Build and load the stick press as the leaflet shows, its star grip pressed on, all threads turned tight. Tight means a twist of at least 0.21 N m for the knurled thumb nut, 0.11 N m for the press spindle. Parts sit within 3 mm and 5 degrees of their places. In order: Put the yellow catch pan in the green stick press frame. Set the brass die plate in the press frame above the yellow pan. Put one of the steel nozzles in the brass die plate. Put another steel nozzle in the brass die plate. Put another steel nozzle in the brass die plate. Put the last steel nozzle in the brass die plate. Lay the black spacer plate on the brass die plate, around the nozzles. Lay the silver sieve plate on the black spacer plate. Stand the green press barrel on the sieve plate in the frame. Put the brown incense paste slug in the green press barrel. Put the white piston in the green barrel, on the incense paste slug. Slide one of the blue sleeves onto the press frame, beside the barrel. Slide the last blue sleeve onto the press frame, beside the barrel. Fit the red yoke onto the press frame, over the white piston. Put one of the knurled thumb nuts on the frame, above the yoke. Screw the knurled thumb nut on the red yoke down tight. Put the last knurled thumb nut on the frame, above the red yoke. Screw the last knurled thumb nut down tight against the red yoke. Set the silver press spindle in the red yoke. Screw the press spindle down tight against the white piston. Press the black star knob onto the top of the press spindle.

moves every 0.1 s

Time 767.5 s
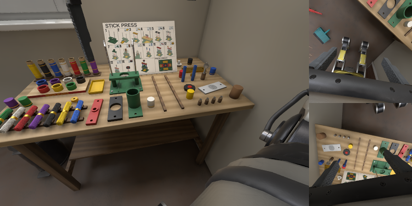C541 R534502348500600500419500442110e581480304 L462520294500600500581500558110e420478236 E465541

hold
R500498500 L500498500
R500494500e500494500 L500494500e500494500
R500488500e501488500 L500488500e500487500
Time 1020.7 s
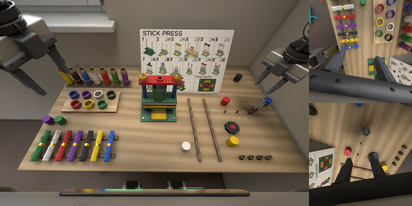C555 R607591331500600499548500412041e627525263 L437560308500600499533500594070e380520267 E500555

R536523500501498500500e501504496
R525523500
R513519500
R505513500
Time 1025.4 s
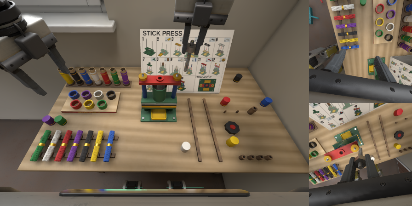C555 R524553332501600500599499486024e590505299 L437560308500600499533501594070e380520267 E500555

R450496502500490501500
R458505501500491501500
R469513501500493500500
R482517500500495500500
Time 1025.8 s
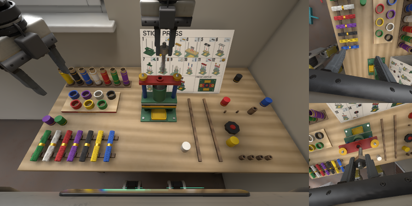C555 R507556333500600499600500498024e574505304 L437560308500600499533501594070e380520267 E500555

R493516500
R499509500501499501500
R500503500
R500500500500500500500
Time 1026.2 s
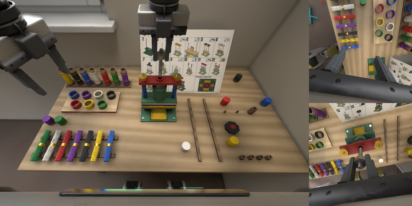C555 R506560333500600500600500500024e573508305 L437560308500600499533501594070e380520267 E500555

hold
hold
R501502500
R501504500
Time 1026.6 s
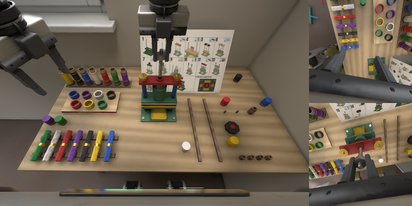C555 R506560333500600500600500500024e573508305 L437560308500600499533501594070e380520267 E500555

R500505501
R500505500
R500505500
R500505500
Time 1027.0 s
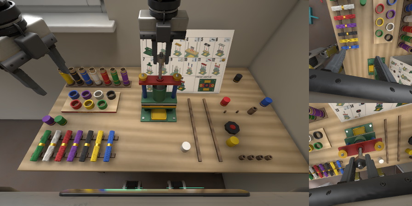C555 R506563333500600500600500500024e573509306 L437560308500600499533501594070e380520267 E500555

R500505500
R500505500
R500506500
R500500500
hold
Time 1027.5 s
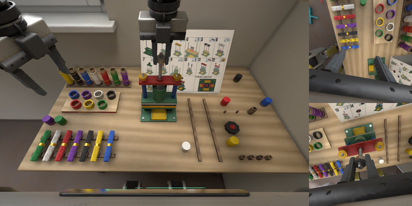C555 R506563333500600500600500500024e573509306 L437560308500600499533501594070e380520267 E500555

hold
hold
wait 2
R500500500500519500500
R500500500500539500500
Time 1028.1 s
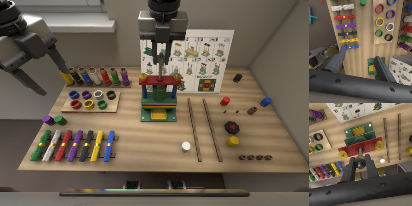C555 R506563333500600500599500488024e573509306 L437560308500600499533501594070e380520267 E500555

R500500500500545500500
R500500500500545500500
R501501500500546500500
R501501500500546500500
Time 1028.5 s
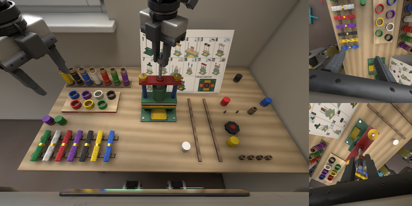C555 R506563333500600500569500427024e573507305 L437560308500600499533501594070e380520267 E500555

R501501500500546500500
R501501500500542500500
R501501500500526500500
R501501500500509500500
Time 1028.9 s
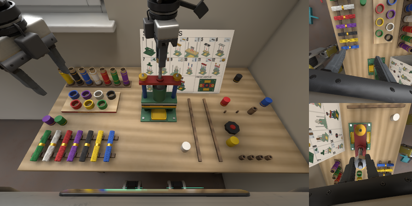C555 R506563333500600500518500402024e573505305 L437560308500600499533501594070e380520267 E500555

hold
hold
R500500500
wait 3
R501500500500477500515
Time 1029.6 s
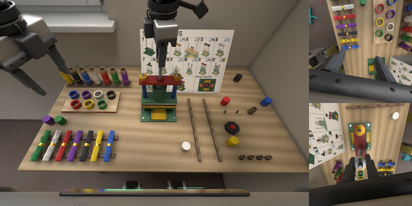C555 R506563333500600500522500402024e573505305 L437560308500600499533501594070e380520267 E500555

R501501499500454500500
R501501499500446500500
R500500500500445500500
R500500500500445500500
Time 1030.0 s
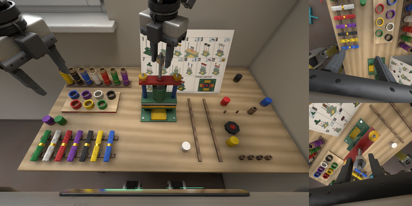C555 R507563333500600500586500449039e573508305 L437560308500600499533501594070e380520267 E500555

R499500501500445500500
R500500500500445500500
R500500500500445500500
R500500500500445500500
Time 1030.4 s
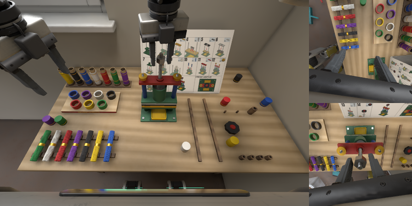C555 R507563333500600500595500531039e574511306 L437560308500600499533501594070e380520267 E500555

R500500500500445500500
R500501500500446500500
R500500500500446500500
R500500500500445500500
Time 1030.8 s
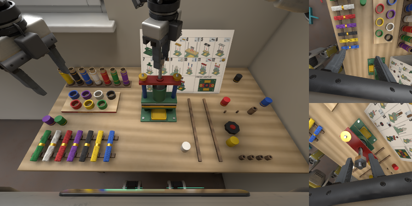C555 R507563333500600500541500591039e573514307 L437560308500600499533501594070e380520267 E500555

R500500500500445500500e501502500
R500500500500445500500
R500500500500445500500
R500500500500445500500
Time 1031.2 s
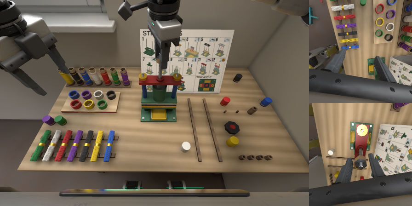C555 R507563333500600500460500592039e573515307 L437560308500600499533501594070e380520267 E500555

R500500500500445500500
R500500500500446500500
R500500500500449500500
R500500500499468500500
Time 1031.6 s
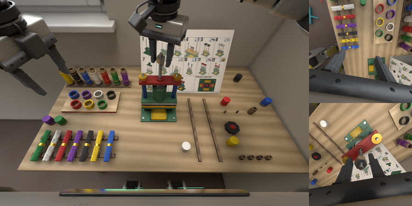C555 R507563333500600500407500538039e574517307 L437560308500600499533501594070e380520267 E500555

hold
R500500500500499500500
R500500500500500500480
hold
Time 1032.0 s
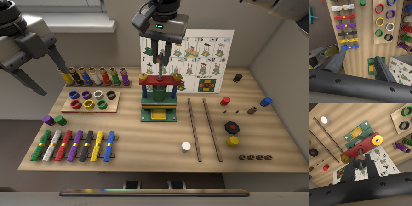C555 R506563333500600500406500534024e573518307 L437560308500600499533501594070e380520267 E500555

hold
hold
R500500499500504500500
R500501499500522500500
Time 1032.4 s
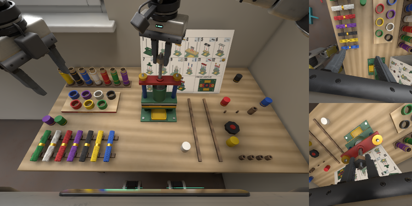C555 R506563333500600500409500541024e573518307 L437560308500600499533501594070e380520267 E500555

R500501499500540500500
R500501499500548500500
R500501499500550500500e500493499
R500501499500550500500
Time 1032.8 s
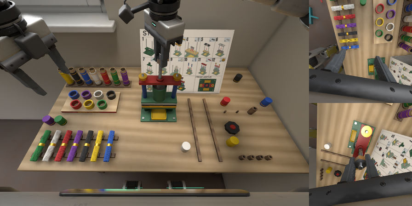C555 R506563333500600500459500591024e574516307 L437560308500600499533501594070e380520267 E500555

R500501499500550500500
R500501499500550500500
R500501499500550500500
R500500499500551500500
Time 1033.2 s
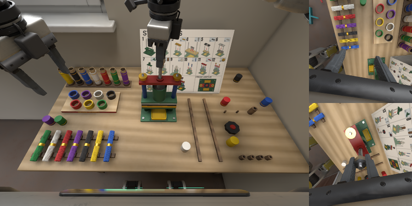C555 R506563333500600500533500594024e574514307 L437560308500600499533501594070e380520267 E500555

R500500499500551500500
R500500499500550500500
R500500499499550500500
R500500499499550500500
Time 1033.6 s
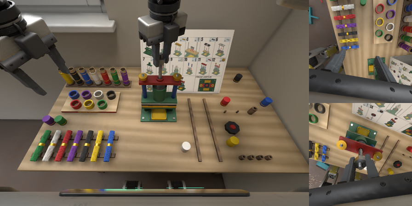C555 R506564333500600500589500545024e574513306 L437559308500600499533501594070e380520267 E500555

R500500499500550500500
R500500499500550500500e500491498
R500500499500550500500
R500500499500550500500
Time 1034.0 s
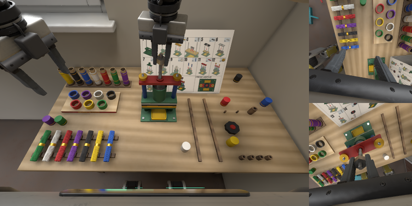C555 R506564333500600500596500470024e574510306 L437560308500600499533501594070e380520267 E500555

R500500499500550500500
R500500499500550500500
R500500499500550500500
R500500499499550500500
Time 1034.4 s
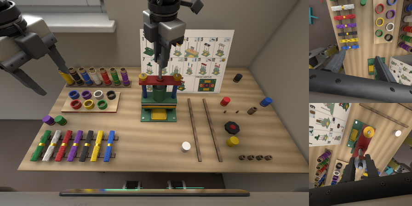C555 R506564333500600500548500413024e573507305 L437560308500600499533501594070e380520267 E500555

R500500499499547500500
R500500499500529500500
R500500499500510500500
hold
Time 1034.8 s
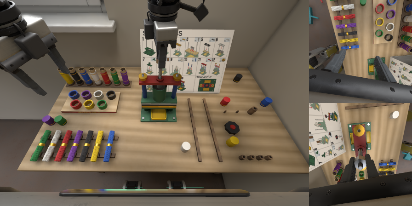C555 R506564333500600500514500401024e573506305 L437560308500600499533501594070e380520267 E500555

hold
R500500499500476500515
R500500499500453500500
R500500500500445500500
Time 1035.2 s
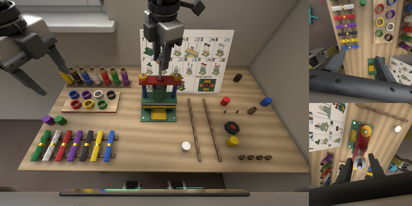C555 R506564333500600500556500417039e573507305 L437560308500600499533501594070e380520267 E500555

R500500501500445500500
R500500501500445500500
R500500500500445500500
R500500500500445500500
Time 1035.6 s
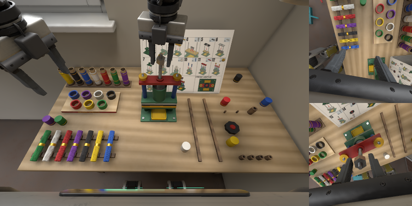C555 R506564333500600500599500487039e573511306 L437560308500600499533501594070e380520267 E500555

R500500500500445500500e501502500
R500500500500446500500
R500500500500446500500
R500500500500445500500
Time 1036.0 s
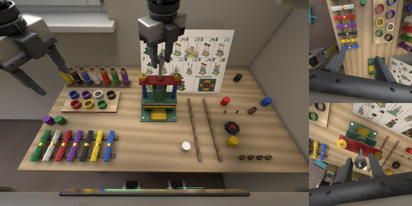C555 R507564333500600500576500565039e573512307 L437559308500600499533501594070e380520267 E500555

R500500500500445500500
R500500500500445500500
R500500500500445500500
R500500500500445501500
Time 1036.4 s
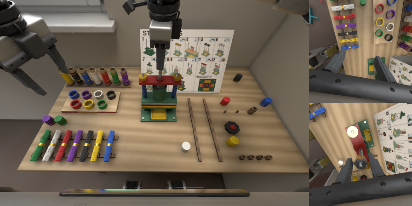C555 R506564333500600500503500600039e573515307 L437559308500600499533501594070e380520267 E500555

R500500500500445501500
R500500500500446500500
R500500500500446500500
R500500500500445500500
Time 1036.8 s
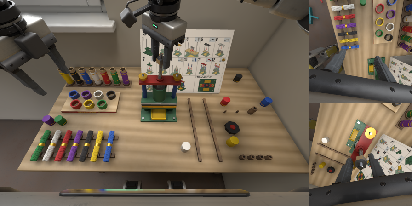C555 R507564333500600500428500569039e574517307 L437559308500600499533501594070e380520267 E500555

R500500500500449500500
R500500500500468500500
hold
hold
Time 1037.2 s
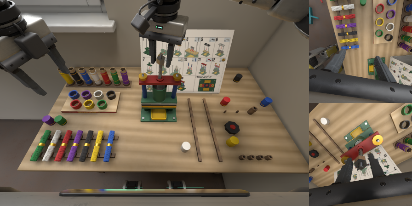C555 R506564333500600500407500536039e574518307 L437559308500600499533501594070e380520267 E500555

R500500500500500500480
hold
hold
hold
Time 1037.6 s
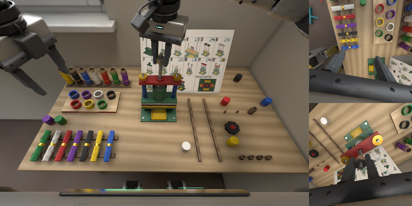C555 R506564333500600500407500536024e574518307 L437560308500600499533501594070e380520267 E500555

R500500500500504500500
R500500500500523500500e501495499
R500501500500544500500
R500501500500553500500
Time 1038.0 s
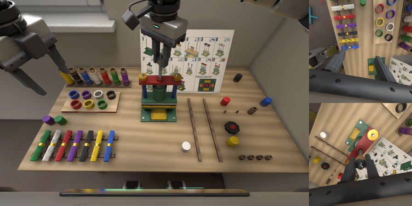C555 R506564333500600500432500573024e574517307 L437559308500600499533501594070e380520267 E500555

R500501500500555500500
R501501499500555500500
R501501499500554500500
R500501499499554500500
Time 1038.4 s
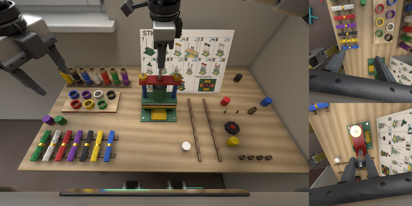C555 R506564333500600500508500600024e574515307 L437560308500600499533501594070e380520267 E500555

R500501499499555500500
R500501499500555500500
R500501499500555500500e499492499
R500501499499555500500
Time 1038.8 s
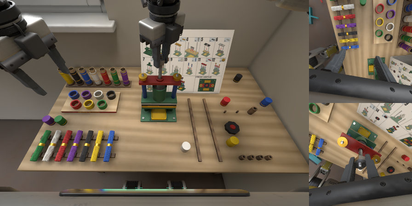C555 R506564333500600500580500560024e574513307 L437560308500600499533501594070e380520267 E500555

R500501499499554500500
R500501499499554500500
R500501499500555500500
R500501499500555500500
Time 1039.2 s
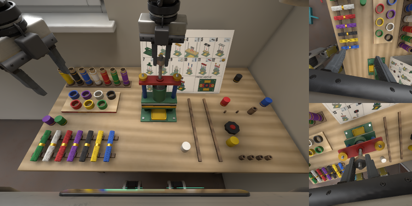C555 R506564333500600500598500481024e574511306 L437560308500600499533501594070e380520267 E500555

R500501499499554500500
R500501499499554500500
R500501499500555500500
R500501499500555500500e498491498
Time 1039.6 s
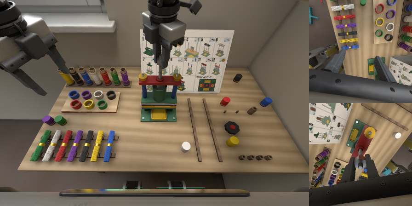C555 R506565333500600500552500415024e573509306 L437560308500600499533501594070e380520267 E500555

R500501499499551500500
R500501499499531500500
R500501499500511500500
hold
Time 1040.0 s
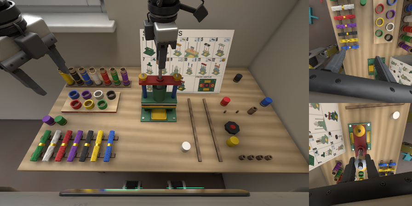C555 R506564333500600500516500401024e573506305 L437560308500600499533501594070e380520267 E500555

hold
R500500500500500500500
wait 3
R500500499500476500515
R500501499500452500500
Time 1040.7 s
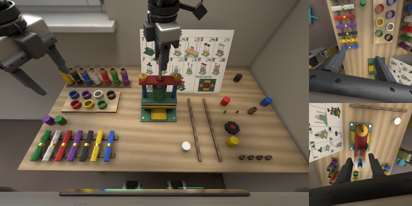C555 R506565333500600500540500408039e573507305 L437560308500600499533501594070e380520267 E500555

R500500500500445500500
R500500501500446500500
R500500501500446500500
R500500500500445500500
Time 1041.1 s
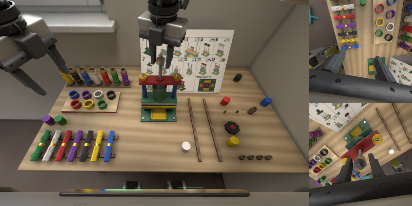C555 R506565333500600500595500468039e573510306 L437560308500600499533501594070e380520267 E500555

R500500500500445500500
R500500500500445500500
R500500500500445500500
R500500500500445500500
